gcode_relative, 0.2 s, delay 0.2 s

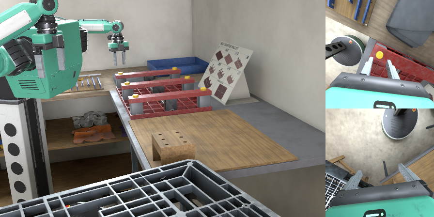R 326 -385 338, 0 0 -100, 0 100 0, 110. L 129 624 168, 0 0 -100, 71 71 0, 40. Base. Camera 1037 -1473 576, -29 91 -29, 96 29 -4

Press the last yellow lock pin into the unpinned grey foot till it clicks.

T2 G91 G1 X-0.1 Y-0.1 Z31.3 A-0.3 B-0.1 C0.1 S91.0
